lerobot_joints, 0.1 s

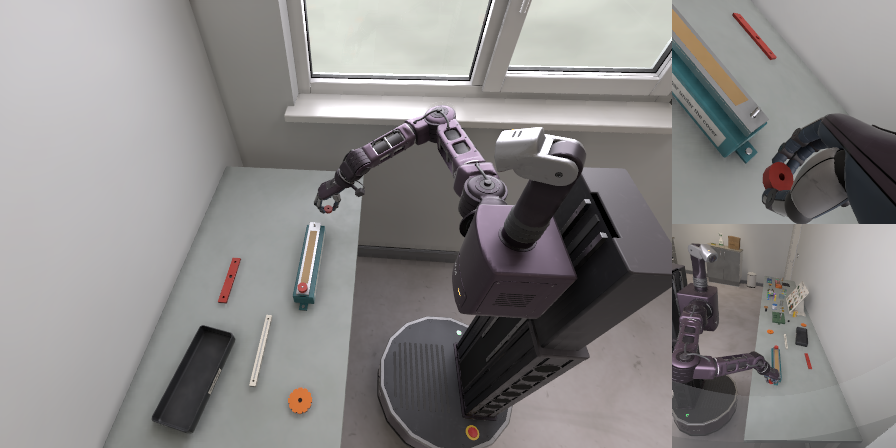R joints 88 83 -101 114 66 -44 30, 462 -325 69, 1 1 -100, 98 19 1, 20, tips 13 25 104, 20 58 105, 5 58 104, -9 36 47, -18 35 43. Torso joints 601. Base. Camera 340 425 942, 8 -62 -78, -100 -9 -4
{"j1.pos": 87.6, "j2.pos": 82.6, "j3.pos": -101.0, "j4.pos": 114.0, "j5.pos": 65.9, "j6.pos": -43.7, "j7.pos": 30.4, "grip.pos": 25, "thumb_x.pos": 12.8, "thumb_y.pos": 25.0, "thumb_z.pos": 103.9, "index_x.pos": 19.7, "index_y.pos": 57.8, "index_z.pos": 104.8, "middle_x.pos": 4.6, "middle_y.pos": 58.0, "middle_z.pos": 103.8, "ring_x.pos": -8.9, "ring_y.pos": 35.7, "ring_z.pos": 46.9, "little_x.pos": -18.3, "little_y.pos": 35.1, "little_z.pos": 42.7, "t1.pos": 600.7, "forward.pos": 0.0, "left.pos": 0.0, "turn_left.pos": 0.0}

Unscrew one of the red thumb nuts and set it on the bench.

{"j1.pos": 82.0, "j2.pos": 82.0, "j3.pos": -103.2, "j4.pos": 112.4, "j5.pos": 57.6, "j6.pos": -37.8, "j7.pos": 37.3, "grip.pos": 7, "thumb_x.pos": 14.6, "thumb_y.pos": 43.5, "thumb_z.pos": 97.5, "index_x.pos": 18.4, "index_y.pos": 48.4, "index_z.pos": 102.8, "middle_x.pos": 4.6, "middle_y.pos": 51.4, "middle_z.pos": 101.6, "ring_x.pos": -9.1, "ring_y.pos": 35.9, "ring_z.pos": 46.6, "little_x.pos": -17.8, "little_y.pos": 34.6, "little_z.pos": 43.0, "t1.pos": 600.8, "forward.pos": 0.0, "left.pos": -0.1, "turn_left.pos": 0.0}
